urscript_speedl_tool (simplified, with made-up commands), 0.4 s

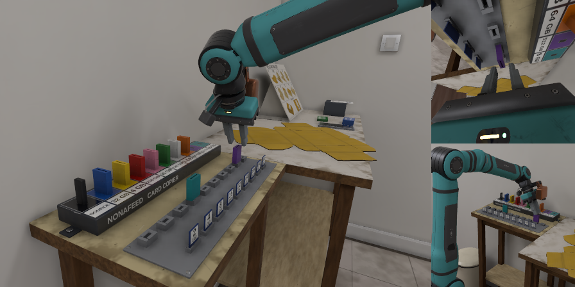R 62 183 652, 21 87 45, -90 0 43, 25. Camera 258, 1 29 96, 100 -4 0

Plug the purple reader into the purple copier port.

speedl(in_tool([0.030, 0.000, 0.049, 0.00, 0.00, 0.00]), a=5)
rq_move(196)
